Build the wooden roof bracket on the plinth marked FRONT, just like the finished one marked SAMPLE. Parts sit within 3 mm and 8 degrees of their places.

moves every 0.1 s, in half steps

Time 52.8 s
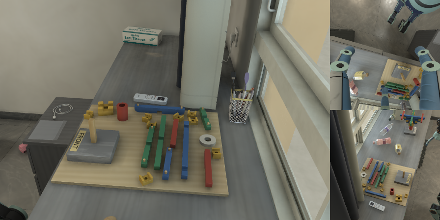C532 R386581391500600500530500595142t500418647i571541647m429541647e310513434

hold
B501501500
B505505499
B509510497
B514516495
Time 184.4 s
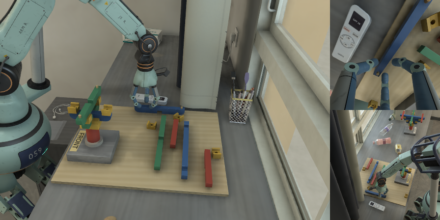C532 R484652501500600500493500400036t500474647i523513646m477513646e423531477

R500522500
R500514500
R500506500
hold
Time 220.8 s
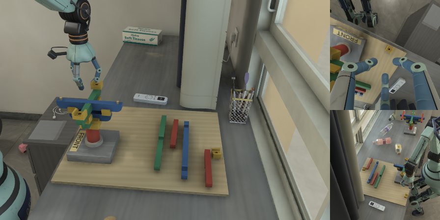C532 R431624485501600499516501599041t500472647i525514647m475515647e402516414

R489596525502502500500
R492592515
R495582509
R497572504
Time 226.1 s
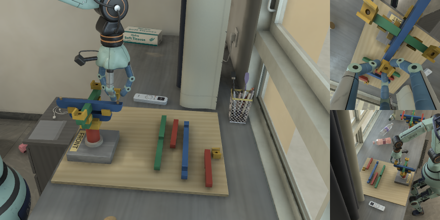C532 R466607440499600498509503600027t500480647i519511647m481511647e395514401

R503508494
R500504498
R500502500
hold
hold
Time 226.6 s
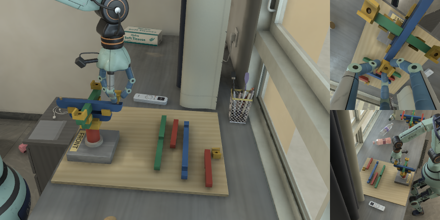C532 R466607440499600497509503600027t500480647i519511647m481511647e395514402

R504506501502498498500
R508512503504498499500
R506514503504498499500
R502514500
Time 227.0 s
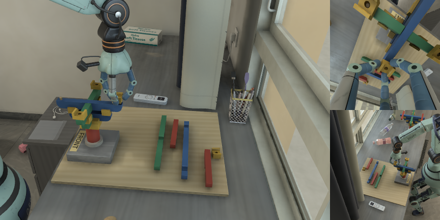C532 R467610440500600500507500600027t500480647i519511647m481511647e396514402

R500512500
R500510500
hold
hold
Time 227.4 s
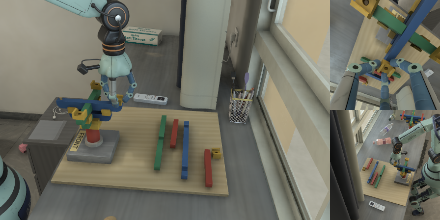C532 R467612440500600500507500600027t500480647i519511647m481511647e396514402

hold
Rt500501500i497500499m502500499
Rt500499500i499500500m501500500
Rt500498500i502501500m498501500
Rt500495500i504502500m497502500
Rt500493500i506503500m495503500
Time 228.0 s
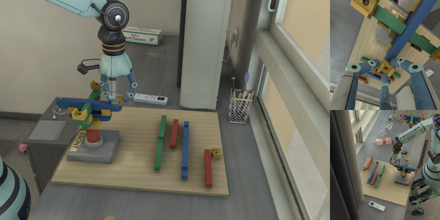C532 R467612440501600500507500600032t500477647i522512647m478512647e396514402

Ri504503500
Rt500497500i502501500m498501500
hold
Ri499500500m501500500
hold
R500498500
R500496500
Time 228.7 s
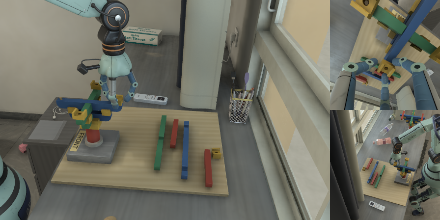C532 R467611440500600500507500600039t500472647i524514647m476514647e396514402

R500484500
R500466500
R506456499
R516456498
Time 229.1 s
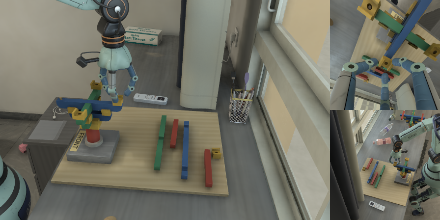C532 R467605440501600500507500600039t500472647i524514647m476514647e394514401

R536474499500498502500
R561500498
R577522498500498500500
R585534497500496498500
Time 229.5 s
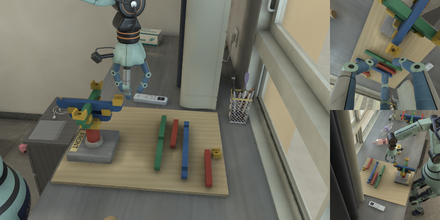C532 R479604440499600500506500600039t500472647i524514647m476514647e403516406

R589542496500496498500
R587546496500496500500
R587548496500496500500
R585550497500496498500
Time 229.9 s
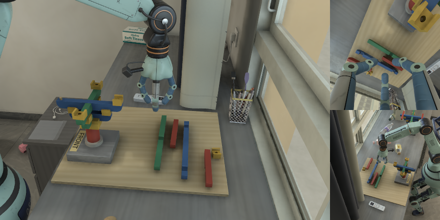C532 R498613439499600500503500600039t500472647i524514647m476514647e421523411

R583552497
R583554497500496498500
R583556497
R583558497500498498500
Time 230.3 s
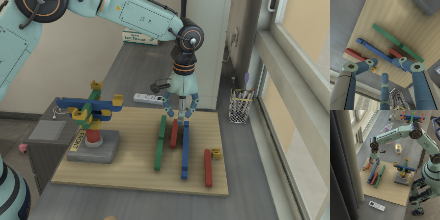C532 R516625438499600500500500600039t500472647i524514647m476514647e438534415

R581558497500496498500
R581560499
R577558498500496498500
R571556498
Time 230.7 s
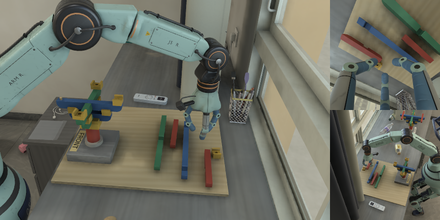C532 R533638437498600500498500600039t500472647i524514647m476514647e453550417

R559550498501498496500
R549544499501498496500
R534534499500498498500
R522526499
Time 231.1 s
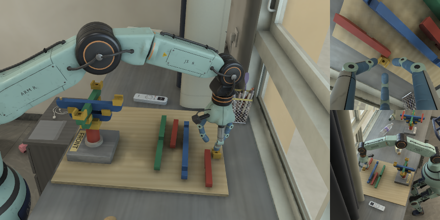C532 R544647437499600500496500600039t500472647i524514647m476514647e462563418

R512516500
R506508501
R502504500
hold
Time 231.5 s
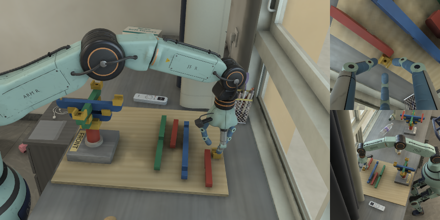C532 R546650437499600500496500600039t500472647i524514647m476514647e463566418

hold
hold
R502514502500502500500t500499500i501500500m499501500
R502526502500506500500
R502536502
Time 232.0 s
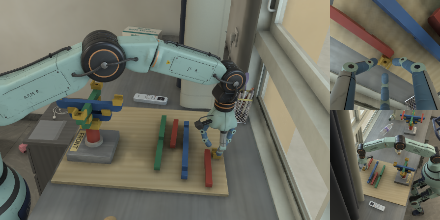C532 R546652437500600500498500600040t500472647i524514647m476514647e464568418

R502536502
R500528500
R500518500
hold
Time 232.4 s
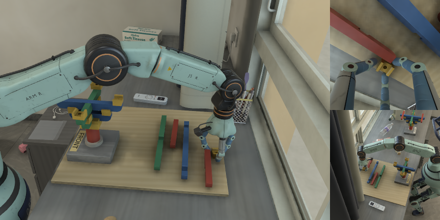C532 R546658437500600500499500600041t500471647i524514647m475514647e465570419

hold
Rt500506500i495498500m505497500
hold
Ri495497500
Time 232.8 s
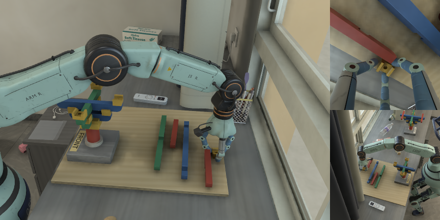C532 R546658437500600500499500600033t500475647i521512647m479512647e465570419

Rt500507500i495497500m505497500
Rt500506500i495497500m505497500
Rt500507499i499500499m501500499
Rt500504498i497499498m503498498
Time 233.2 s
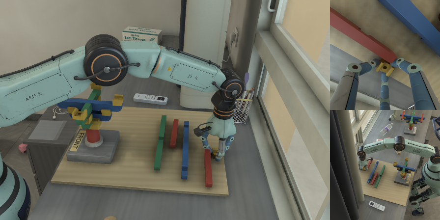C532 R546658437500600500499500600029t500478648i520511647m480511647e465570419

Rt500505497i494497497m506497497
R500500502
R500484500500500498500t500503499
R498464500m506499499
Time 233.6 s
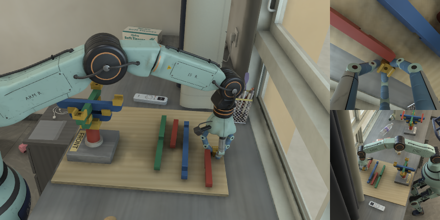C532 R546656437500600500499500600027t500480646i519510647m481510647e464569419

R492444501
R480432501
R457426502500502502500
R435424503
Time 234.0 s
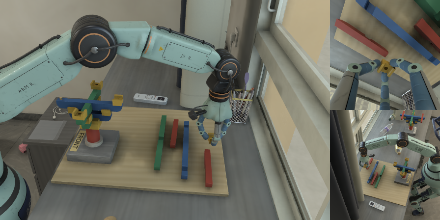C532 R540642438500600500500500600027t500480646i519510647m481511647e459558418

R421428503t500502500i494499499
R417432505498502500500
R417436505
R412438506500502502500
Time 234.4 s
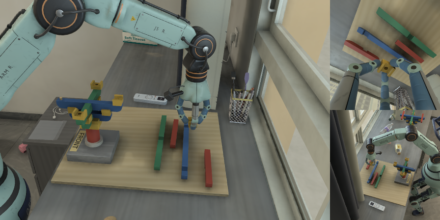C532 R522627439502600499501501600027t500480647i519511647m481511647e443539416

R410438506
R409442504499502504500
R409446504
R406448505500502502500
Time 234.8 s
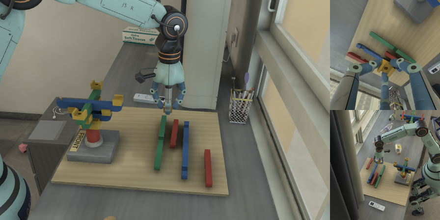C532 R502615440501600499502501600027t500480647i519511647m481511647e426525413

R404452505498502502500
R402456505
R402460507500502502500
R400464507
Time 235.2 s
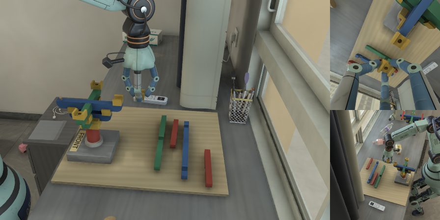C532 R481605441501600499503501600027t500480647i519511647m481511647e407517407

R396470506500502502500
R398478506499504504500
R394484506
R394490506500502502500
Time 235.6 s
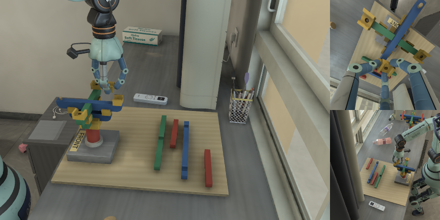C532 R458601442501600498505502600027t500480647i519511647m481511647e390513398

R392498505500502502500
R396506506
R402514505500502502500
R408518506
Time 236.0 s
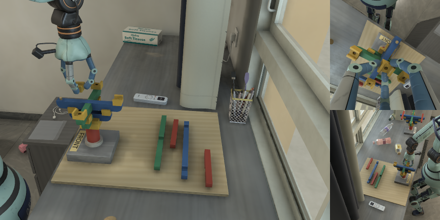C532 R436603443502600498507502600027t500480647i519511647m481511647e379513385

R425520506499502504500
R439522504
R457520502
R475516503
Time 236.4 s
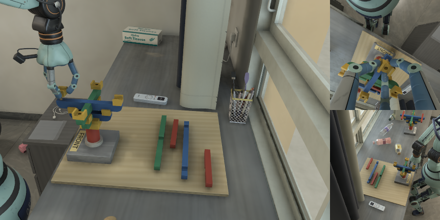C532 R424607443501600497508503600027t500480647i519511647m481511647e378515377

R488510502
R494506501
hold
hold
hold
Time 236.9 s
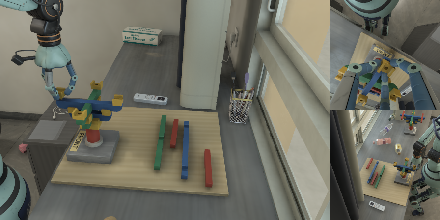C532 R423608444500600498507502600027t500480647i519511647m481511647e379515377

hold
hold
R502502498506502501500
R503504496512502502500
R502508498510500501500
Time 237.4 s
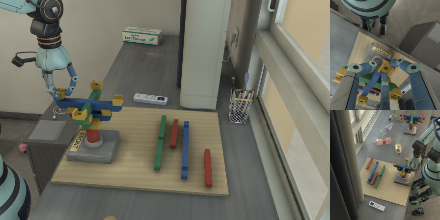C532 R424609443499600503508497600027t500480647i519511647m481511647e376515376

R500512498
R500512500502500500500
R500508500
hold
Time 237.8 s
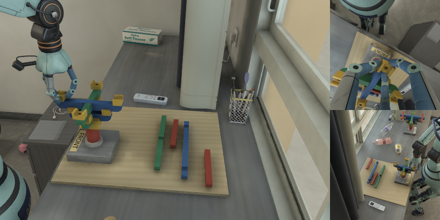C532 R424611443499600504508496600027t500480647i519511647m481511647e375515377

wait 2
Rt500501500i497499499m503499499
Rt500499500i499500500m501500500
Rt500498500i502501500m498501500
Rt500496500i504502500m496502500
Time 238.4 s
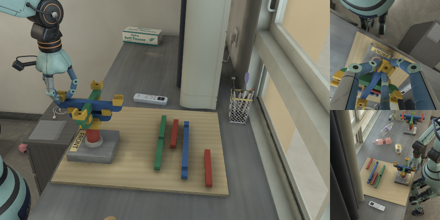C532 R424611443499600504508496600029t500479647i520511648m480511648e375515377

Rt500493499i506504499m494504499
Ri504503499m496503499
Ri502501499m498501499
Rt500499500
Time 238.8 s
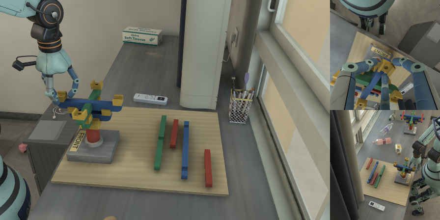C532 R424611443499600504508496600040t500472646i524514647m476514647e375515377

Rm501500500
hold
Ri499500500
R500496500
R500484500
R500464500
R508452501500504500500
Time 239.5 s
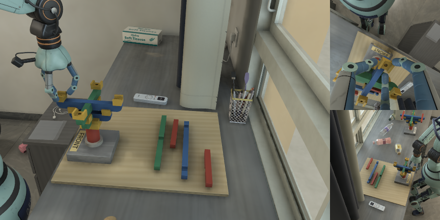C532 R424607443499600504508496600039t500472646i524514646m476514647e375516375

R524452505500514500500
R541462510498524500500
R555476514498530500500
R561484514498534500500
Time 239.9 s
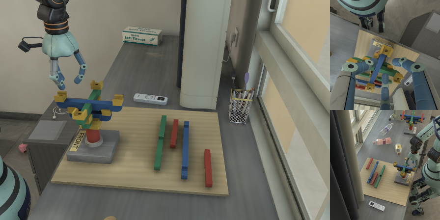C532 R432599445500600504524496597039t500472646i524514646m476514647e376514380

R561490514498534500500
R561494514500534500500
R561500514500534500500
R563506515500536498500
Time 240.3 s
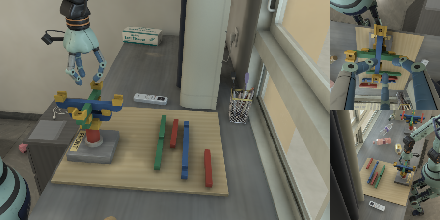C532 R445597448500600503548497588039t500472646i524514646m476514647e382513390

R561510514498536498500
R559512514498534500500
R561518514500534500500
R563524515500536498500
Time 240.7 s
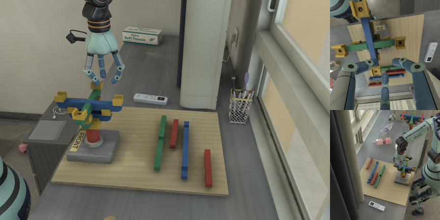C532 R458600451500600502569498572039t500472646i524514646m476514647e392513399

R563530515500534498500
R561534514500534500500
R561540514498534500500
R561546514498534500500
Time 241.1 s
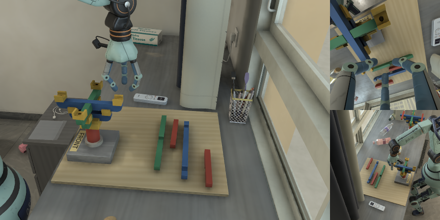C532 R472608454500600501586499551039t500472646i524514646m476514647e404516407

R561554514500534498500
R561560514500534498500
R561566514500534498500
R559572514500534500500
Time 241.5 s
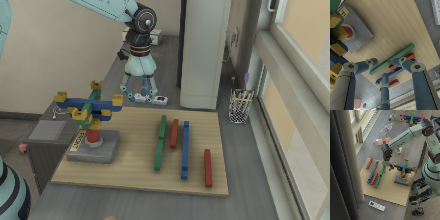C532 R485621458501600500596499528039t500472646i524514646m476514647e417522415

R559578512500534500500
R557578512500532498500
R549574513500528498500
R541568510500524500500
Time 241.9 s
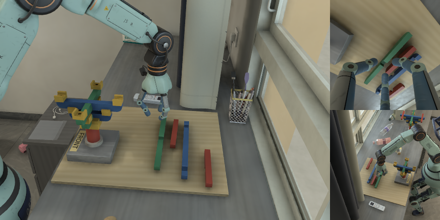C532 R497637460500600500600500504039t500472646i524514646m476514647e431531423

R533558507500518500500
R524546505500512498500
R514530504500508498500
R506518503
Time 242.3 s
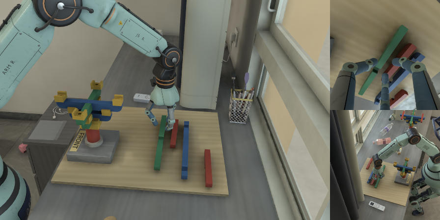C532 R502647461500600499600500493039t500472646i524514646m476514647e438538426

R504510501
R502504500
hold
hold
hold
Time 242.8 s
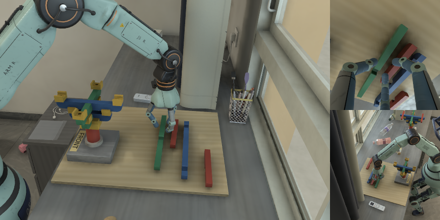C532 R503649462500600500600500493039t500472646i524514646m476514647e439538426

R498506502500502500500t500502499i498498499m502498499
R498512502t500503499i496498499m504497499
R498516502502500500500t500501500i498499500m502499500
R496516501502500500500t500502500i498499499m502499499
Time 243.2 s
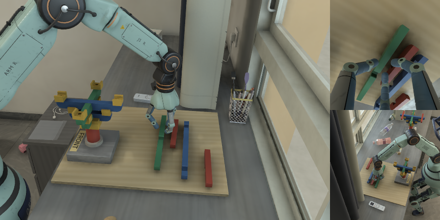C532 R502651462500600500600500492034t500474646i521512646m479512646e439539427

R498520502t500501501i500500501m500500501
R500524502t500502499i497498499m503498499
R500522500t500499501i501501501m499501501
R500512500t500500501i501500500m499500500
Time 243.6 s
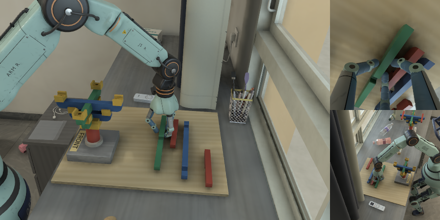C532 R502656462500600500600500492032t500475646i520512646m480512646e441541427

R500504500t500500501i502501501
R500502500
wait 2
Rt500506500i495497500m504498501
Ri491495500m509495501
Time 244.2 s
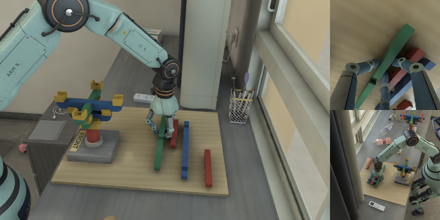C532 R502656462500600500600500492032t500476647i521512647m479512646e441541428

Rt500506500i495497500m509495500
Rt500501499i500500499m506497499
Rt500508496i492494495m507494495
Rt500520490i478486486m520486486
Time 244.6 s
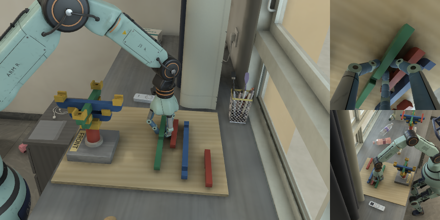C532 R502656462500600500600500492022t500479647i516510646m486510647e441541428

Rt500530482i468480475m530480475
Rt500533479i468479471m532479470
R500496500t500533479i474480475m527480474
R500482500t500532480i476480477m525480475
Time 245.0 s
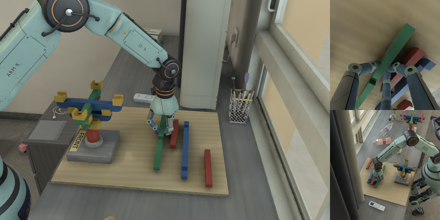C532 R502656462500600500600500492010t500481646i505509642m495509642e441541428

R500464500
R496438499t500531481m525480476
R490414499i477481478
R482404498
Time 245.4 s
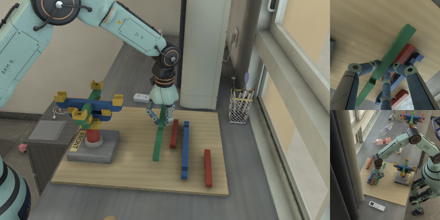C532 R501643462500600501600500492010t500481646i505509642m495509643e436535425

R478404497m524480476
R476402497498500502500
R473404494
R469404494m524481477
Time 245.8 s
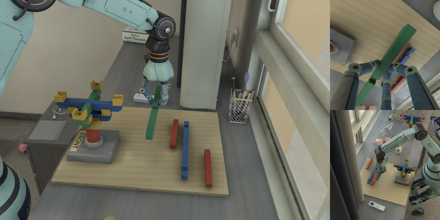C532 R496622461500600500600500492010t500481646i505509642m495509643e426527420

R464406495498500502500t500530482
R458408494
R453416492
R445422490497500504500i478481479
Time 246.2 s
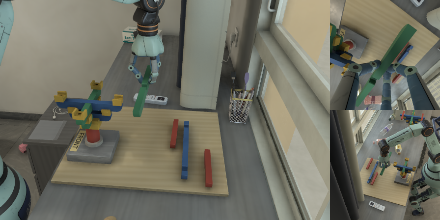C532 R487603460500600499600500492010t500481646i505509642m495509643e415521415

R435428491
R425440490495500503500
R417454487
R411472486497502504500
